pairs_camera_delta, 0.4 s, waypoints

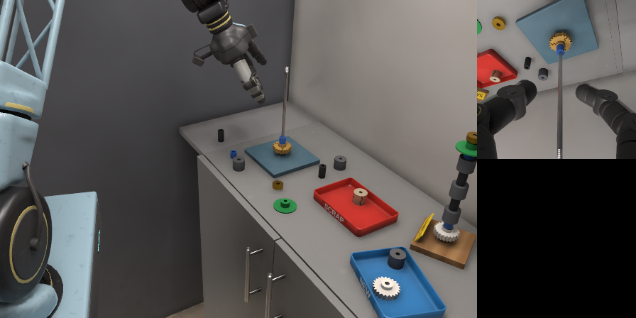R 47 -176 1230, 48 74 48, -2 -53 85, 44, tips 0 -35 176, 30 125 156, 0 33 178, -30 124 157. Camera 1514, 1 -85 -53

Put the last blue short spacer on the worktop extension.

position x=-3 y=+82 z=+47 rotation rx=+0.1 ry=-7.8 rz=-5.6 grip=+1 thumb thumb_x=+0 thumb_y=+0 thumb_z=+0 index index_x=+0 index_y=+0 index_z=+0 middle middle_x=+0 middle_y=+1 middle_z=+0 ring ring_x=+0 ring_y=-1 ring_z=+0
